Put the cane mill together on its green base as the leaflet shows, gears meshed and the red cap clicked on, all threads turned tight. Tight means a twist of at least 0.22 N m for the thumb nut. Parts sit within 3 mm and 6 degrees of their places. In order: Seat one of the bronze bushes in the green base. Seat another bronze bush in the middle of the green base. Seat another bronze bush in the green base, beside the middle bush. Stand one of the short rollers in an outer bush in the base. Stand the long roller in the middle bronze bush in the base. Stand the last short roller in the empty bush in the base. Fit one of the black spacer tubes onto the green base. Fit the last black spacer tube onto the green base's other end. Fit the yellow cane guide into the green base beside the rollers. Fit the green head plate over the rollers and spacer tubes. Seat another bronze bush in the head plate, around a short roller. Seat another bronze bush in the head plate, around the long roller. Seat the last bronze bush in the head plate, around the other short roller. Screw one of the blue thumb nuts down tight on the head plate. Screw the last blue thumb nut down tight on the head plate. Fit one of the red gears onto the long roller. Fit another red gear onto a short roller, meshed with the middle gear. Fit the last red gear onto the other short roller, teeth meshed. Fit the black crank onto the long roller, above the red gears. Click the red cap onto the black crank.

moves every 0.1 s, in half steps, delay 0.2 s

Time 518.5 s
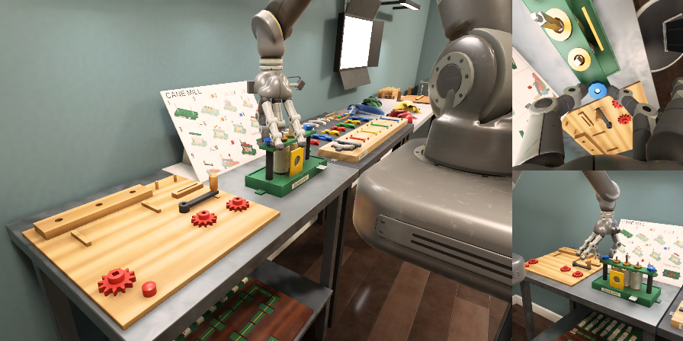C522 R510558454500600498537498407031t500471676i530624657m500526679r470623658e564428399

R500500500500528500500t500517494i500493506m500474489r500494505
R500498500500548500500t500519493i500493506m500471488r500492507
R500498500500572500500t500519493i500492506m500470488r500493505
R500498500500590500500i500492506m500471488r500494504
R501498498500598500500i500492506r500495503
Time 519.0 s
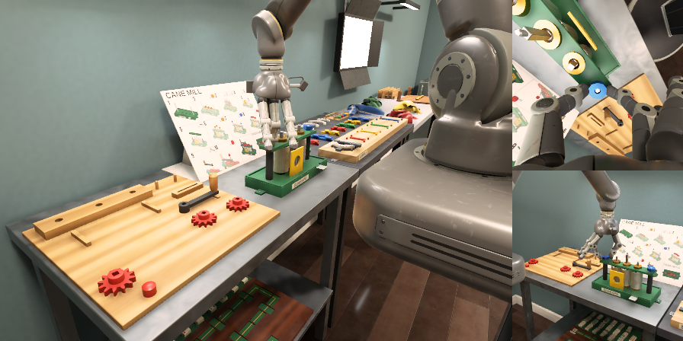C522 R510558454500600498513498401027t500473676i530619662m500524678r470616665e563428398

R501498498500600500500i500492505r500493505
R501498498501600498500i500492505r500492505
R501498498501600498500i500492505r500494503
R501498498500600500500i500492505r500499500
R501498498500600500500i500493503r500499501
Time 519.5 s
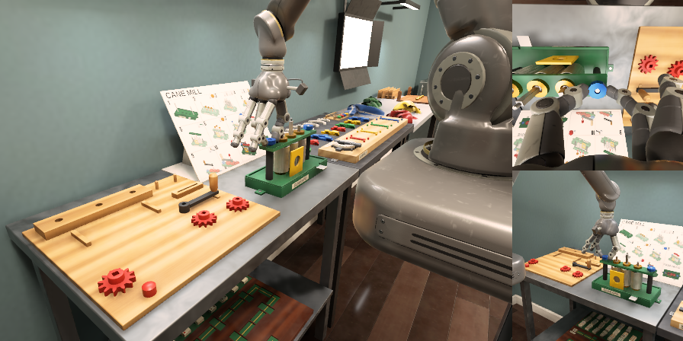C522 R510558454499600499429498430027t500473676i530607670m500524678r470606671e558427394

R501498498500600500500i500496502r500496502
R501498498500600500500i500497501r500496502
R499498498500600500500i500496501r500500499
R499498498500598500500i500497501r500499500
R499498498500600500500i500498501r500497501
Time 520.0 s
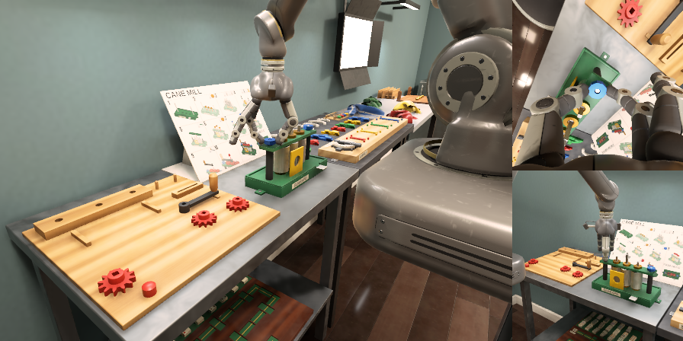C522 R510558454498600500400498509027t500473676i530598675m500524678r470601674e553426390

R499498498500600500500r500495502
R499498498501600498500
R499498498501596498500r500497501
R499496498500578500500
R498496499500556500500
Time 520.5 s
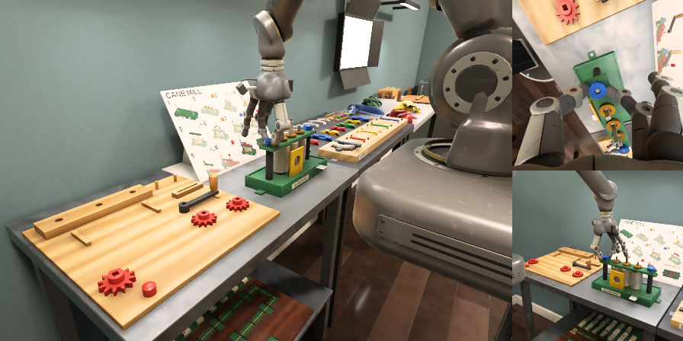C522 R510558454500600502459499591027t500473676i530595676m500524678r470597675e547426386

R498498499500530500500
R498498499500510500500
hold
hold
R498498499500496500500t500510497m500485495
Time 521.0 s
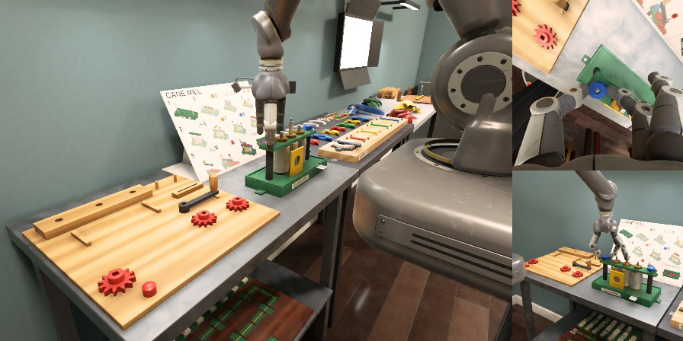C522 R510558454501600502504498600027t500473676i530595676m500524678r470595676e544426384

R498498499500492500500t500499500m500499500
R498498499500474500500t500498500m500501500
R498500499500452500500t500497500m500502500
R501500498500426500500m500502500
R502500499500408500500t500498500
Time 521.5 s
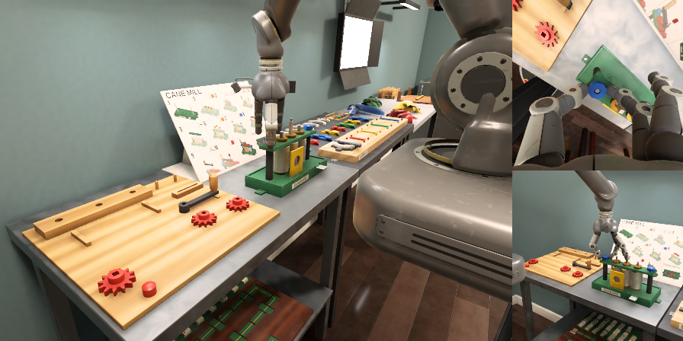C522 R510558454501600502495498600031t500471676i530595676m500526678r470595676e544426385

R502500501498400499500t500499500
R502500501498398499500
R500500500499398502500i500502499m500501500r500502499
R500500500499400502500i500515492r500514493
R502500501500398500500i500517491r500520489
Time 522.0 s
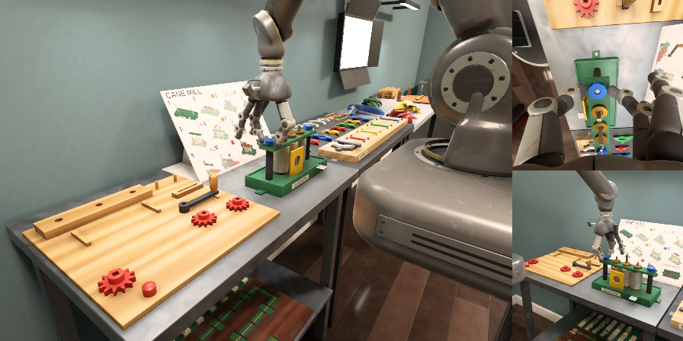C522 R510558454500600501421499561035t500469676i530595676m500527678r470595676e550426388

R499500502500398500500i500516490r500517490
R500500500500400500500i500515489m500501500r500515489
R500500500500400500500i500513490r500511491
R500500500500400500500i500510492r500509493
R500500500500400500500
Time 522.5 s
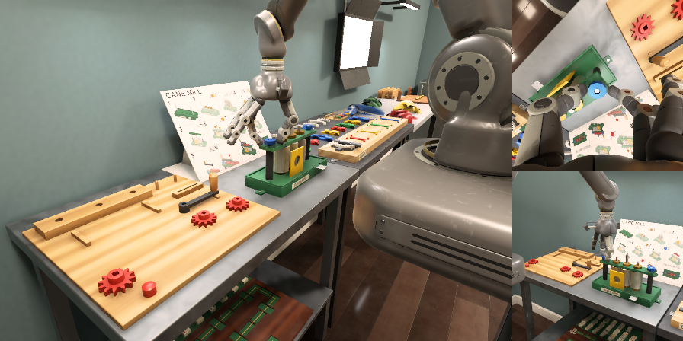C522 R510558454498600500405498468036t500469676i530614665m500528678r470615664e556426392

R500500500500398500500
R500500500500398500500i500501499
R499500502500400500500
R499500502500404500500
R500500500500420500500
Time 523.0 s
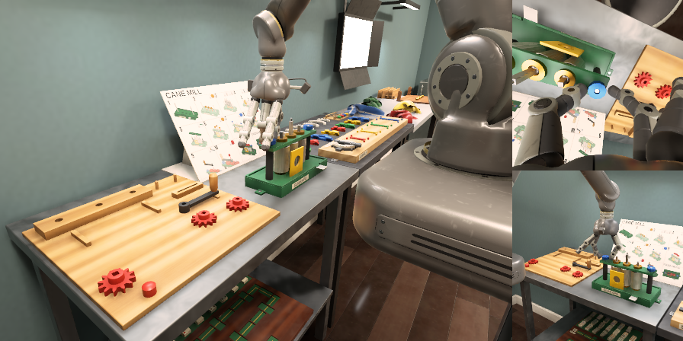C522 R510558453499600499474499404036t500469676i530624657m500529678r470625657e561427396

R500500500500442500500
R500498500500470500500
hold
hold
hold
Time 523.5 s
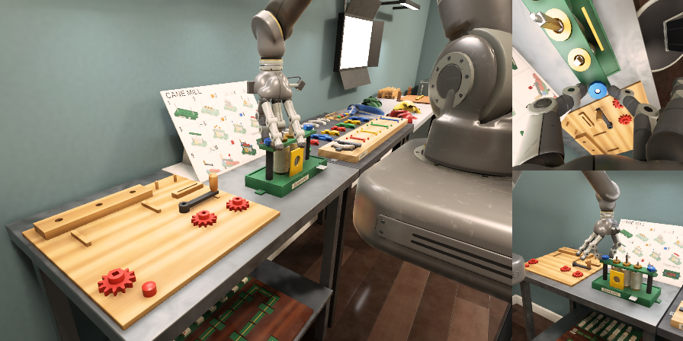C522 R510558454500600499537499407036t500469676i530624657m500529678r470625657e565428399

R500500500500502500500t500505500m500494500
R501500498500504500500
R501500498500510500500t500505500m500494500
R500500500500516500500t500501500m500498500
R500500500500528500500t500508498i500497502m500488496r500498501
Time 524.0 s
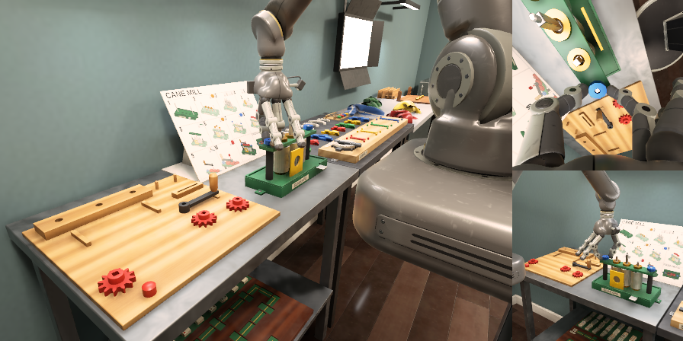C522 R510558454500600499535499406030t500472676i530624657m500525679r470624657e564428399

R500500500500546500500t500515495i500493505m500478491r500495504
R500500500500572500500t500520492i500492506m500471487r500493506
R500500500500592500500i500492506r500492506
R500498500500598500500t500520493i500493505m500471488r500492506
R501498498500600500500t500519493i500492505r500492506
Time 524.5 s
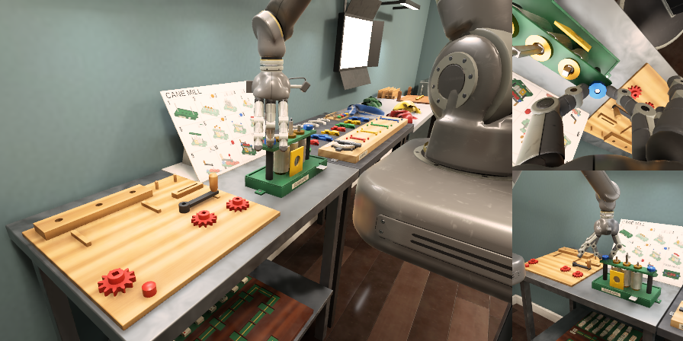C522 R510558454499600499489498401026t500474676i530617662m500523678r470619662e562428397

R501498498500600500500i500492505r500492505
R501498498500600500500i500493504r500492505
R501498498500600500500i500494504r500492505
R501498498500600500500i500495503r500492505
R501498498500600500500i500495503r500492504
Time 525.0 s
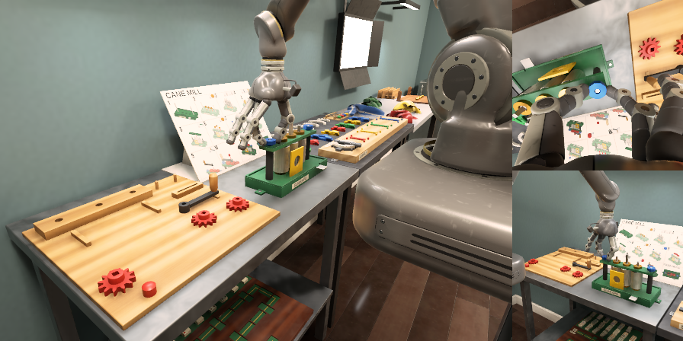C522 R510558454498600500412498453026t500474676i530606669m500523678r470606670e557426393

R499498498500600500500i500495503r500495502
R499498498500600500500i500495503r500497501
R499498498500598500500i500495503r500496501
R499498498500598500500i500495503
R499498498500600500500
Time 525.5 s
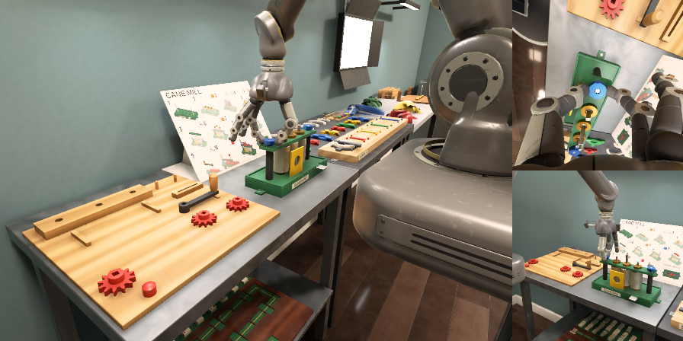C522 R510558454498600501407498537026t500474675i530600673m500523678r470598675e552426389

R498498499500600500500
R498498499498596499500
R498498499500580500500
R498498499501556498500
R498498499500530500500
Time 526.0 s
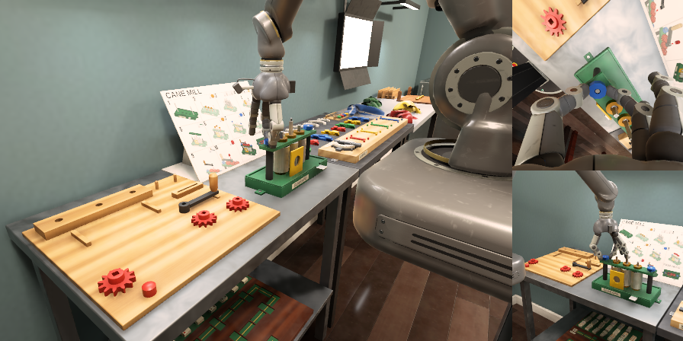C522 R510558454500600501484499599026t500474676i530595676m500523678r470594676e546426386

hold
R498496499500500500500
hold
Rt500515495m500477492
R498498499500496500500t500505499m500492498
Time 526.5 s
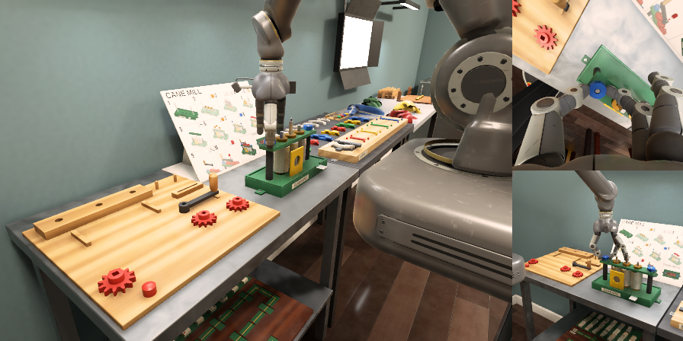C522 R510558454501600501504499600026t500474676i530595676m500523678r470594676e544426385

R498500499500492500500t500499500m500501500
R498500499500474500500t500498500m500502500
R500500500500452500500t500497500m500503500
R502500501500426500500t500497500
R502500499500404500500i500502499m500503499r500502499
